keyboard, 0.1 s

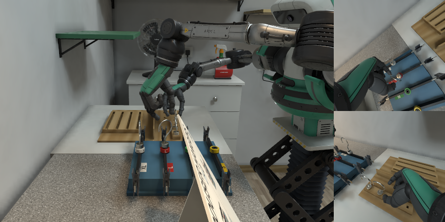R 34 343 1065, 9 82 -56, -99 0 -16, 20, tips 15 23 124, 15 72 125, 6 43 74, -10 40 66, -21 39 59. L -4 237 734, 37 93 4, 92 -37 10, 15, tips 15 -25 124, 15 -68 125, 7 -44 75, -10 -40 66, -21 -39 60. Base. Camera 421, 1 30 95, 100 -2 0

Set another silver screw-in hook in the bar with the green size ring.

R> x1 L> d1 s1 q13
